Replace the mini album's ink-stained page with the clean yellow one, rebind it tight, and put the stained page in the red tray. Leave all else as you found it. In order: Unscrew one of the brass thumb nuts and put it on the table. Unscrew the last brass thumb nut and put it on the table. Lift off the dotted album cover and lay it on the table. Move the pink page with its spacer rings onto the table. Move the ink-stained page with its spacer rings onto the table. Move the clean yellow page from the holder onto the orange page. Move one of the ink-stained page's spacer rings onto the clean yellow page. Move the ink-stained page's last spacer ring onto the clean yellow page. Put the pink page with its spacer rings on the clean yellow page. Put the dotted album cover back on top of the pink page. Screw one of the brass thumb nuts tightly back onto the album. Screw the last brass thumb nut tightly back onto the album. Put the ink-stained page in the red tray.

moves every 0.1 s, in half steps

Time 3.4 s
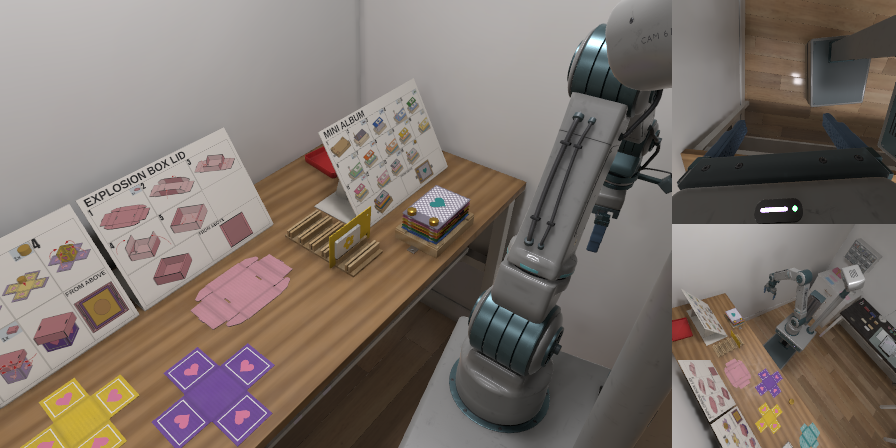C539 R622678459500600500452499412110e579565406

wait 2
R499498502500502500500
R497498505500506500500
R496496509500508500500
R493494512500512500500
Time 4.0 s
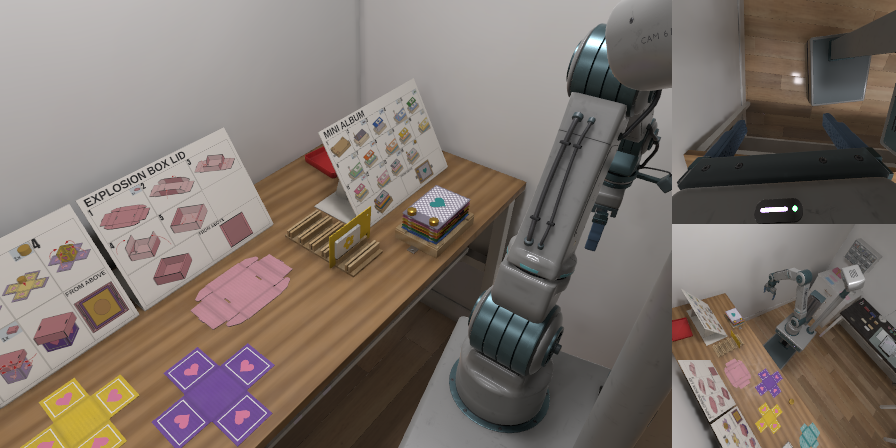C539 R622678460500600500449500414110e578565406

R490490517500516500500
R489488520500520500500
R488486524500522500500
R485486527500526500500
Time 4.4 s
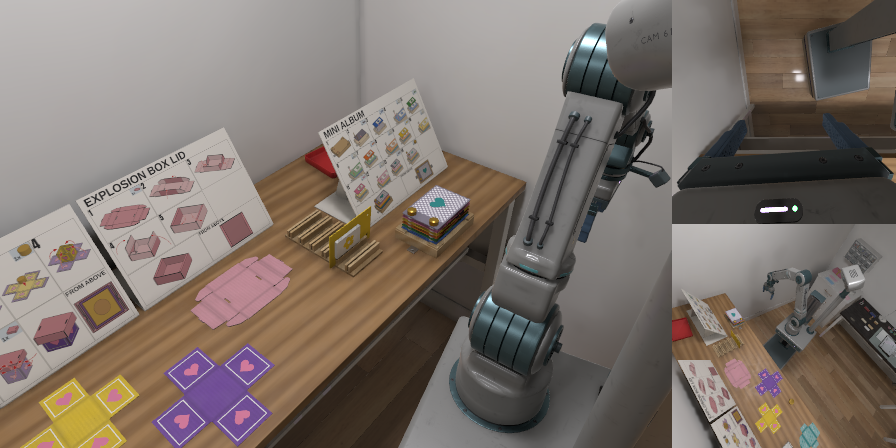C539 R619676463500600500438500421110e577565407

R481484530500530500500
R478482533500532500500
R477480536500534500500e493500506
R473478537500538500500e493500506
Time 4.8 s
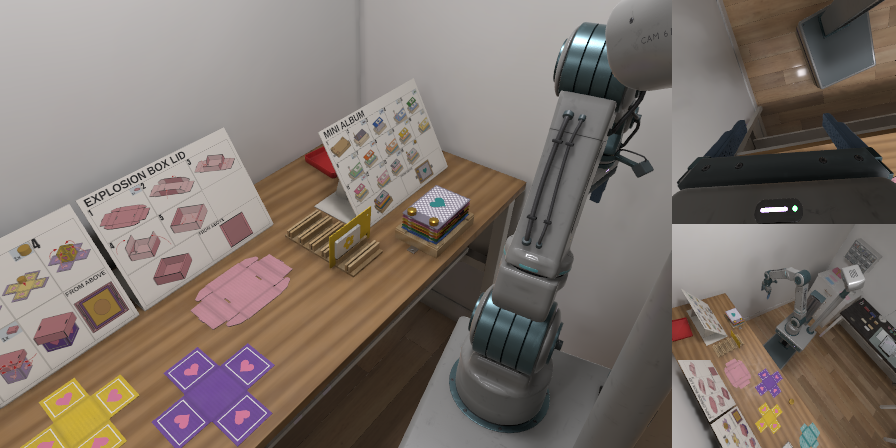C539 R615672470500600499422500437110e575565409

R470476540500542500500e491500507
R466474543500544500500
R462472544500546500500
R458470545500548500500
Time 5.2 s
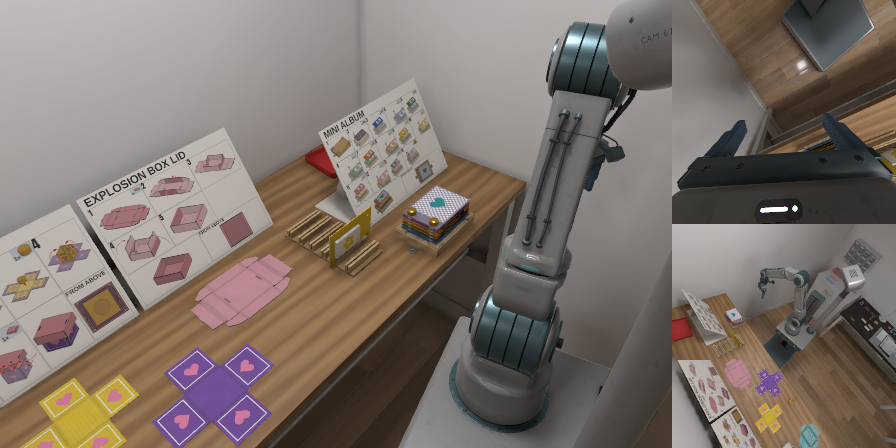C539 R609667478500600499407500463110e573565411

R454468544500550500500
R452468544500552500500
R448466544501554502500e486500508
R445466542502556501500e487500506
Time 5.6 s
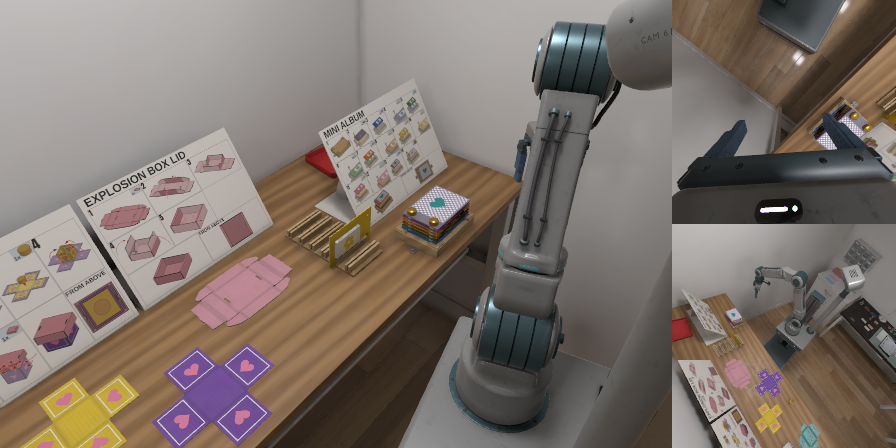C539 R599660487500600499400500499110e569566413

R442464539500558500500e483500507
R438462538500558500500e479502508
R434460539500560500500e477502508
R433460535500560500500e477502508
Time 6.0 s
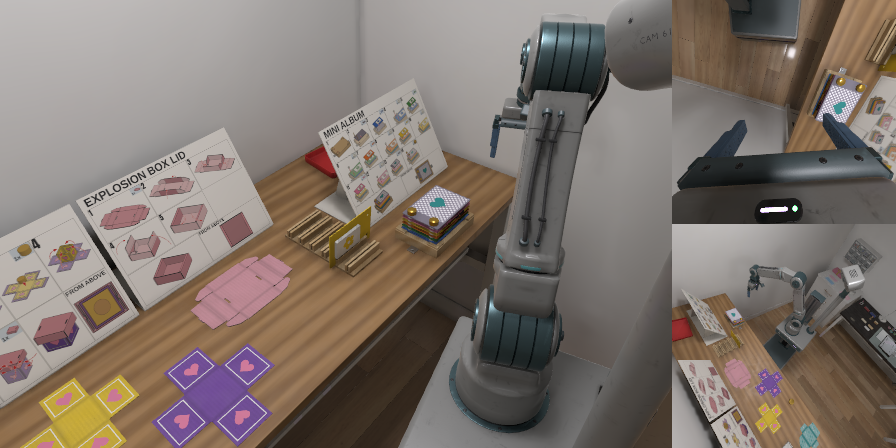C539 R586653495500600500408500539110e565566414

R430460532500560500500e477500508
R427460529501560502500e477500506
R426460527501560502500e477500506
R425460523500560500500e476502505
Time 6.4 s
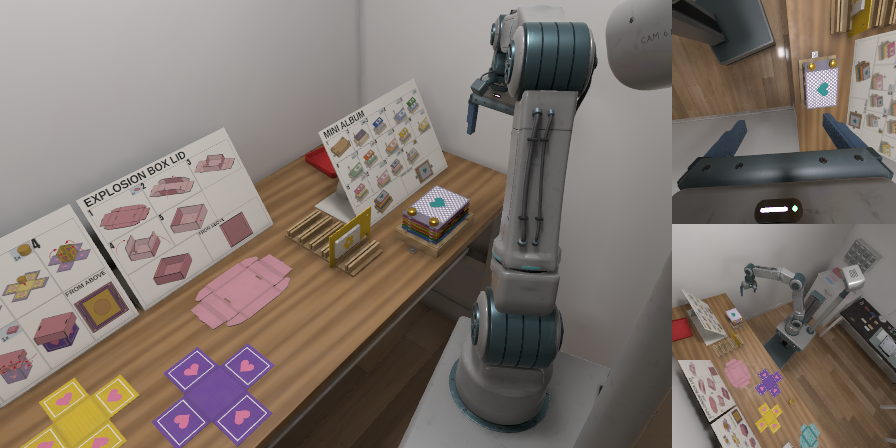C539 R572644500500600500432500573110e560566416

R425460521500560500500e478502504
R423460515500560500500
R424460511501558502500
R425460508500558500500
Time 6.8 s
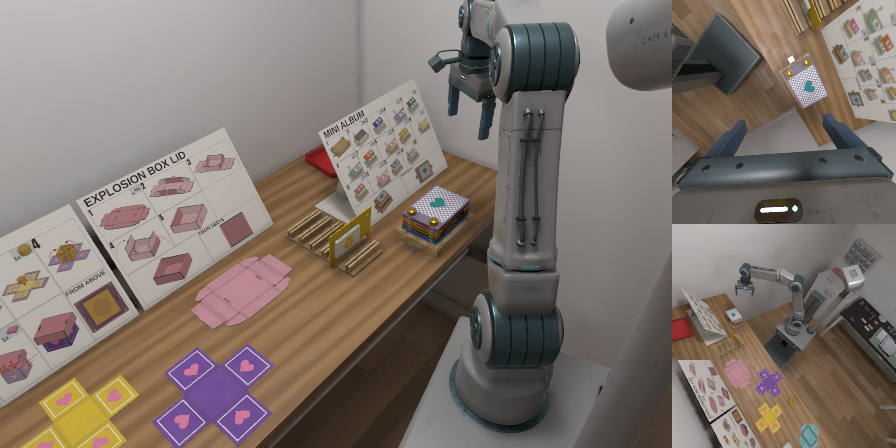C539 R559637503500600500463501593110e555566417

R427460508500556500500
R430462503500554500500
R432466500501552502500
R434466495500550500500e485500498
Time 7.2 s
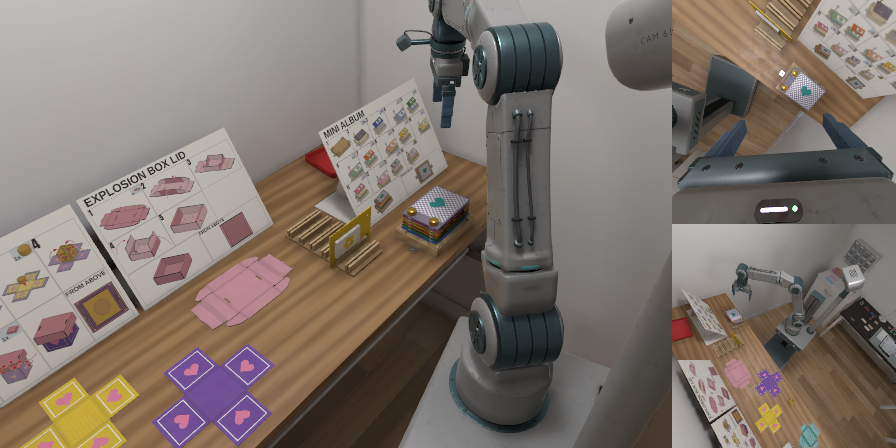C539 R542629504500600500505500600110e550566417

R436466495500548500500
R440468494500546500500
R442470491501544502500
R445472490500542500500
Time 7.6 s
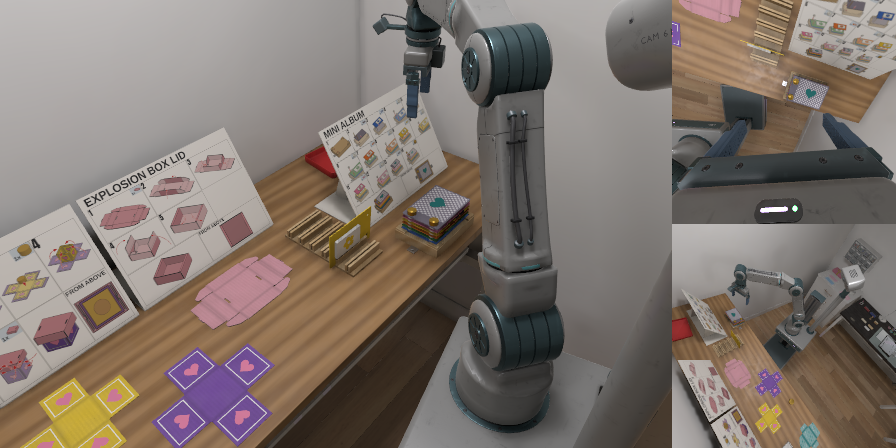C539 R530622503500600500537500593110e547567417

R451474489500538500500
R456476490500534500500
R459478488500532500500
R464480489500528500500
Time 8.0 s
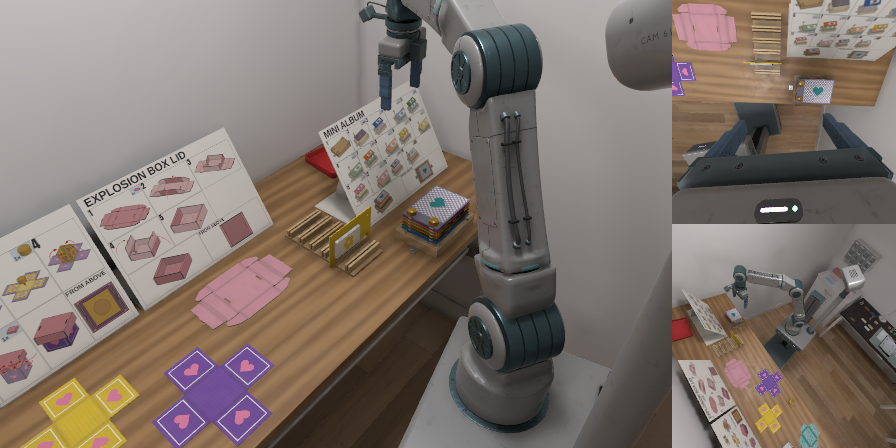C539 R521617500500600500560500580110e543567416

R466482491500526500500
R473484491501522502500
R477488492501518502500
R481490493500514500500
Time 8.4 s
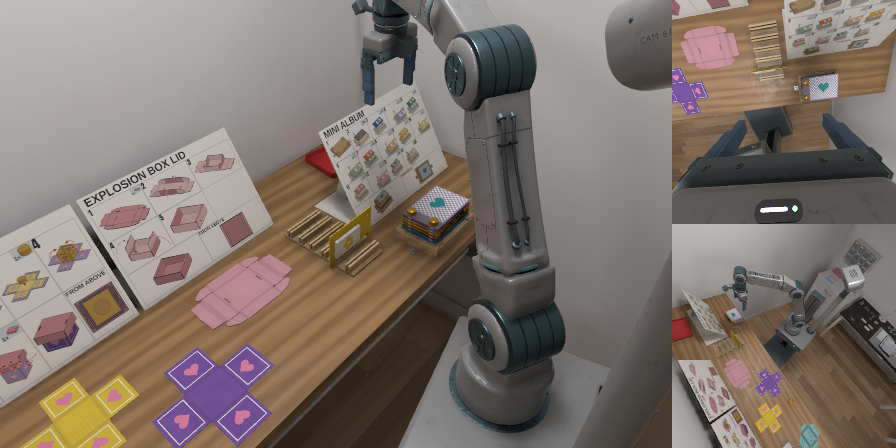C539 R515614499500600500572500570110e541567415

R484492494500512500500e501500502
R489494497500508500500
hold
R499498498500502500500
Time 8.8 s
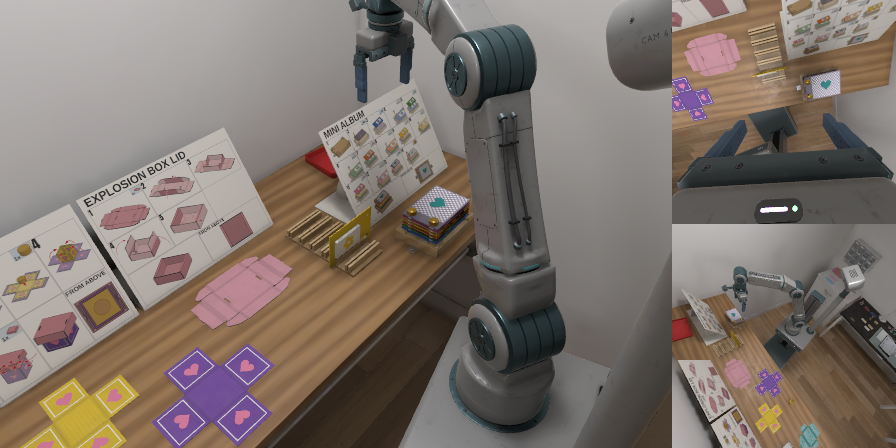C539 R513612498500600500576500565110e541567416

hold
R500500500
hold
hold
B500500502
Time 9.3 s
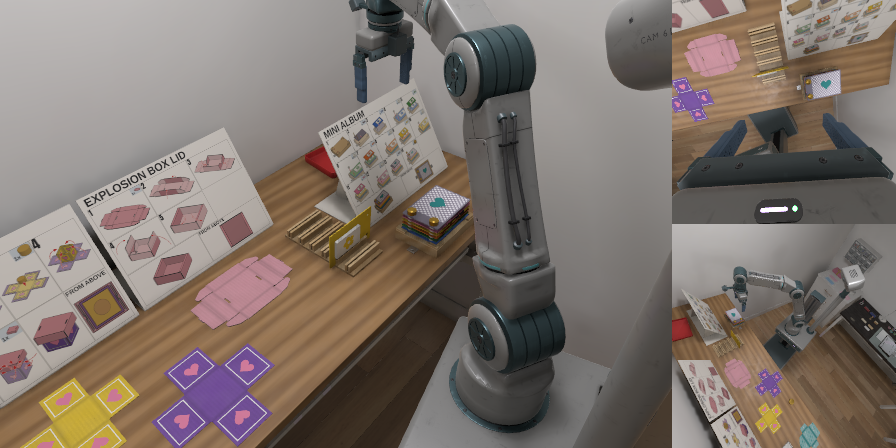C539 R513613498500600500576500565110e541567415

B500500506
B500500513
B500500521
R498500499 B500500528
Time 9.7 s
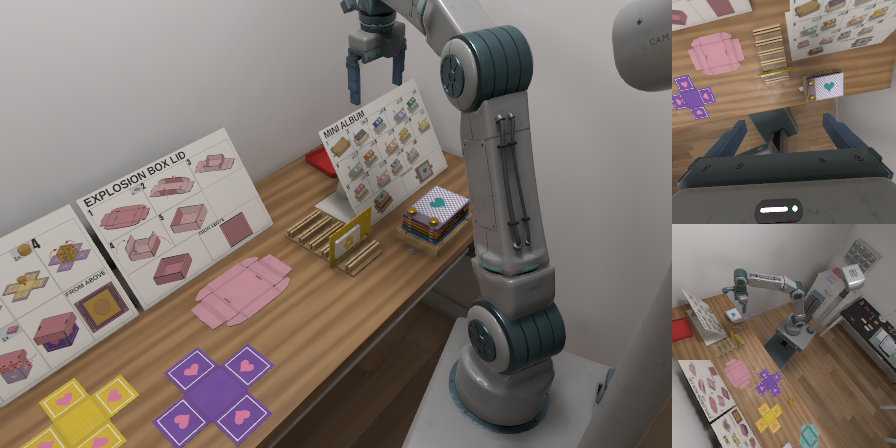C539 R508613495500600500574500568110e540567415

B500500535
B500500540
B500500546
B500500552
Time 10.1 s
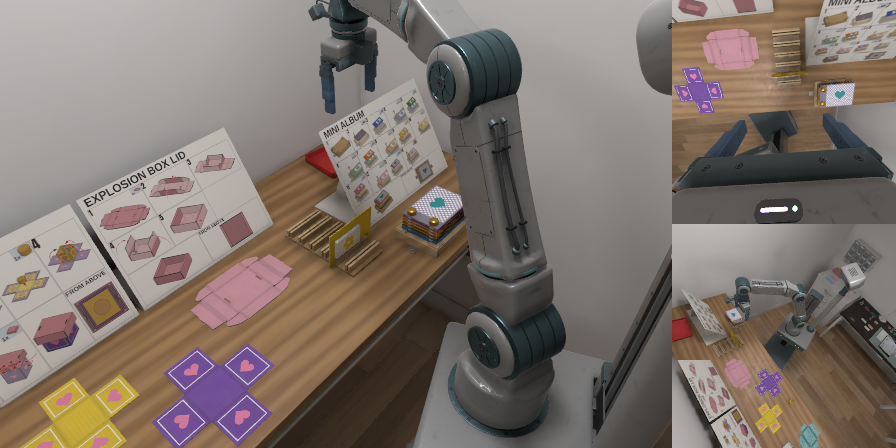C539 R493613488500600500565500576110e535567411

R499500498 B500500558
B500500563
B500500567
R500500500500498500500 B500500572
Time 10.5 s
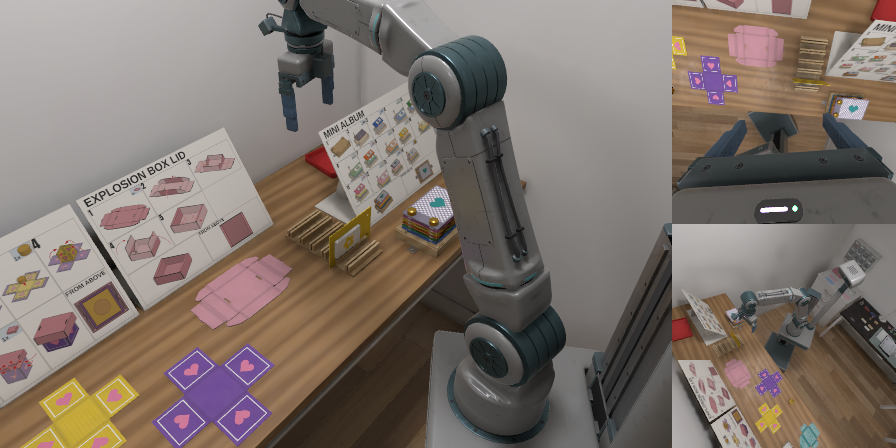C539 R474613472500600500551500586110e529567405

B500500576
B500500581
B500500584
R499500498 B500500587
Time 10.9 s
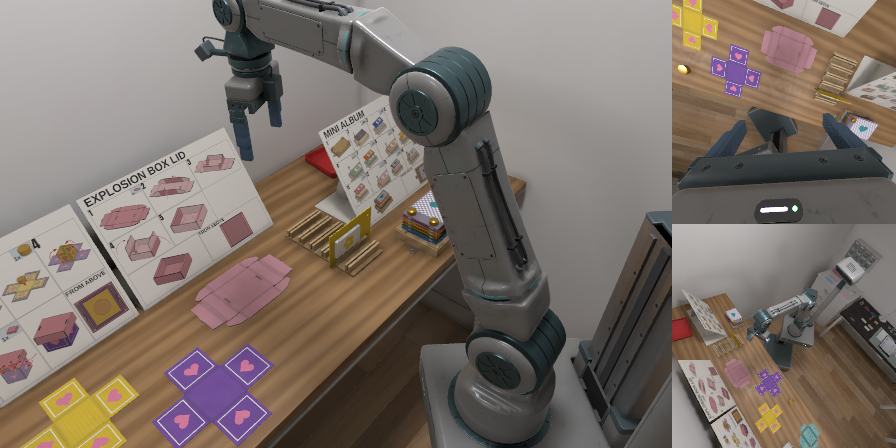C539 R454613448500600500529500596110e522567396

B500500589
B500500591
B500500592
B500500593
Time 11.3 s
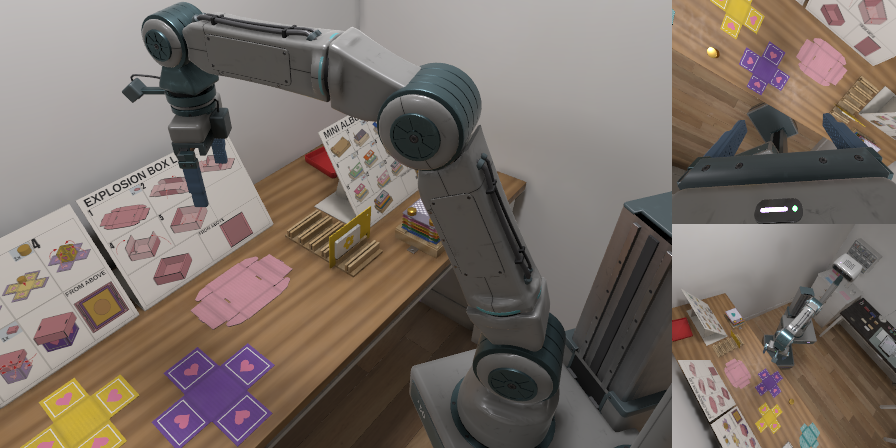C539 R438613417500600500504500600110e518567383

B500500593
B500500593
B500500592
B500500591
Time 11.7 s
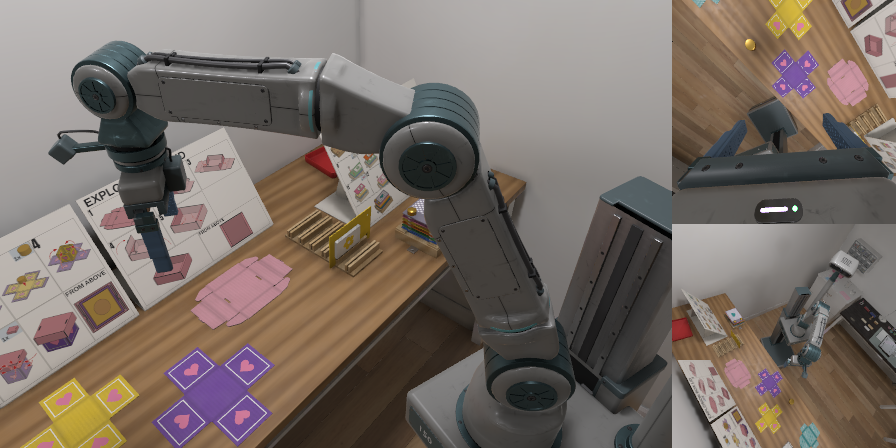C539 R430613382500600500479500598110e516567370

B500500589
B500500587
B500500584
B500500581
